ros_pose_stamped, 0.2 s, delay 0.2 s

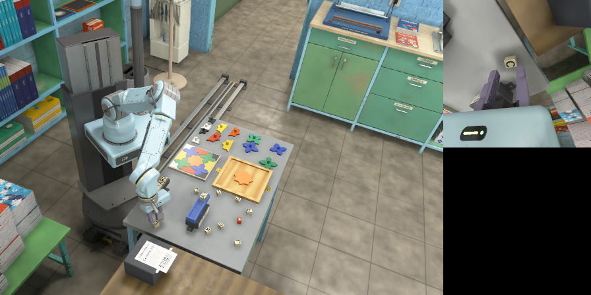R 644 -187 49, 19 1 -98, 7 -100 0, 31. Base. Camera 1369 -629 1140, -53 54 -65, 64 76 11
pose: {position: {x: 0.6443, y: -0.1874, z: 0.0494}, orientation: {x: -0.995, y: -0.035, z: -0.094, w: 0.004}}
gripper: {position: 0.0308}
base: {forward: 0.0000, left: 0.0000, turn_left: 0.000}

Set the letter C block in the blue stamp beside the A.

pose: {position: {x: 0.6456, y: -0.1873, z: 0.0318}, orientation: {x: -0.995, y: -0.035, z: -0.094, w: 0.003}}
base: {forward: 0.0001, left: 0.0001, turn_left: 0.000}
